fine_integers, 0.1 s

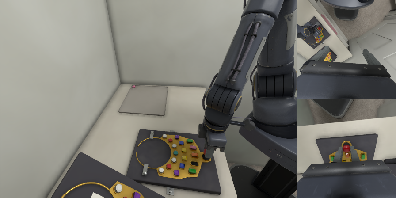R 369 -247 62, 0 0 -100, 76 65 0, 24. L 376 31 466, 0 0 -100, 0 100 0, 110. Base. Camera 722 -117 518, -50 -65 -57, -77 64 -5
36922,-24706,6239,-13077,-28532,21,2449,37589,3095,46640,-1,-31399,-13,11000,0,0,0

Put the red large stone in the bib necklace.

36895,-24764,5372,-13074,-28529,23,0,37602,3099,46633,0,-31407,-7,11000,-1,2,3
